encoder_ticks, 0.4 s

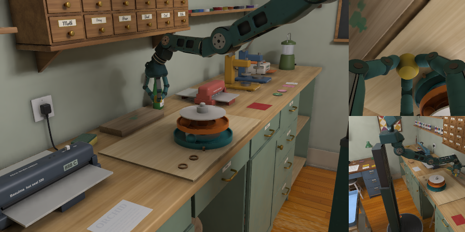R joints -7 56 37 19 -57 150, 701 110 131, 0 0 -100, -84 -54 0, 27, tips 0 -20 151, 19 11 151, -19 11 151. Torso joints 790. Base. Camera -377 886 502, 74 -59 -33, -63 -77 -4
1965,2687,2467,2265,1397,3751,27,0,-20,151,19,11,151,-19,11,151,790,0,0,2048

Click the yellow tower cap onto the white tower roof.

1965,2521,2849,2235,1191,3823,12,0,10,131,-19,-11,120,18,-10,121,790,0,0,2048
